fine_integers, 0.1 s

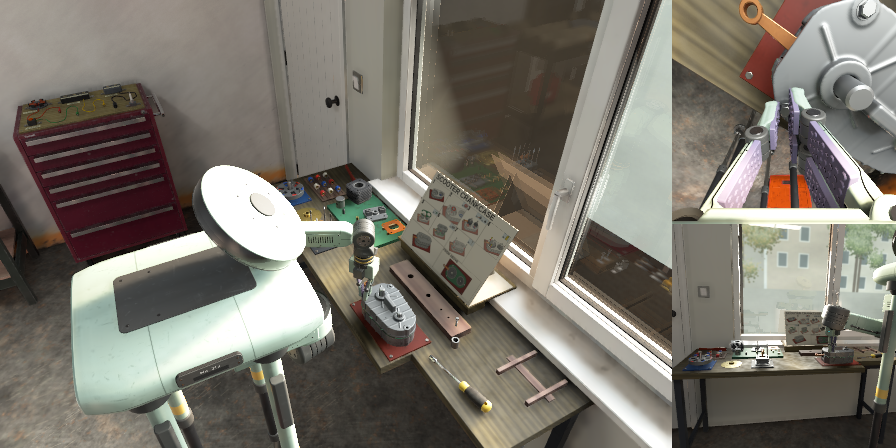R 505 210 98, 0 0 -100, 60 -80 0, 8. Base. Camera -6 -764 1209, 32 73 -60, 90 -43 -4
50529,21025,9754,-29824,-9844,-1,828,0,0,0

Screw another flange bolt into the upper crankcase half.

50584,21154,9754,-31356,-1790,-4,728,8,13,3
